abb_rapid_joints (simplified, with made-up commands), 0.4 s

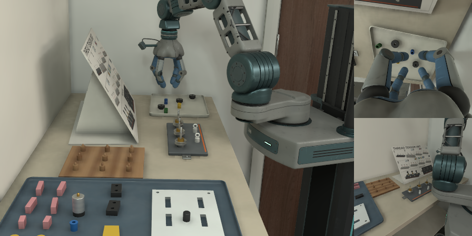R joints -16 93 32 81 0 68 66, 319 -389 88, 0 0 -100, -80 -60 0, 42, tips 0 -27 157, 32 0 157, 0 34 158, -32 0 158. Torso joints 550. Base. Camera 872 1170 504, -34 -89 -32, -94 34 4
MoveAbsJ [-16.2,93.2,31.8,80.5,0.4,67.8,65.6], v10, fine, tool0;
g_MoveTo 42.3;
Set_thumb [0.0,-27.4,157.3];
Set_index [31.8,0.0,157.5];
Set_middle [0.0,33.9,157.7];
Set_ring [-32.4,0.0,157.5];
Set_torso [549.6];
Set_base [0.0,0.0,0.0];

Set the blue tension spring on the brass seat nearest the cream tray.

MoveAbsJ [-16.4,93.3,31.6,80.7,0.4,67.7,65.6], v10, fine, tool0;
g_MoveTo 27.9;
Set_thumb [0.0,-22.4,157.3];
Set_index [22.8,0.0,156.6];
Set_middle [0.0,24.5,156.8];
Set_ring [-24.2,0.0,156.6];
Set_base [0.1,0.0,0.0];
